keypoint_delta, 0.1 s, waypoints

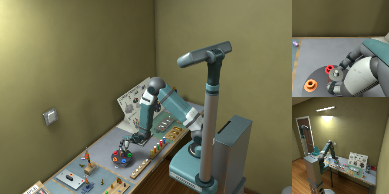R -209 1216 1399, -49 85 -21, -39 0 92, 13, tips 16 27 124, 16 65 125, 6 45 63. Base. Camera 1317, -2 51 86, 100 4 0

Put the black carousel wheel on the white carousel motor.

R500500499501500497498500505t500496500i500504500m500500501 B500500500
